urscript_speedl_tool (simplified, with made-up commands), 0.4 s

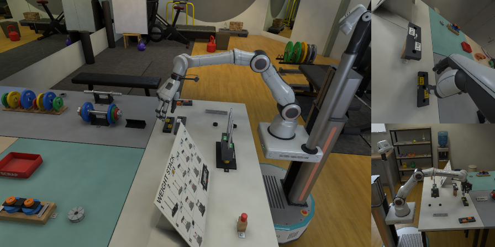R -71 698 1161, 0 99 17, -61 14 -78, 65, tips 24 54 177, 30 141 178, 6 140 178, -14 53 83, -30 54 77. Base. Camera 807, 1 56 83, 100 -3 0

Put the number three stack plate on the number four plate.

speedl(in_tool([0.001, -0.025, 0.007, -0.06, 0.03, 0.68]), a=5)
rq_move(133)
set_thumb([0.000, 0.000, 0.000])
set_index([0.000, 0.000, 0.000])
set_middle([0.000, 0.000, 0.000])
set_ring([0.000, 0.000, 0.000])
set_little([0.000, 0.000, 0.000])
set_base([0.000, 0.000, 0.000])
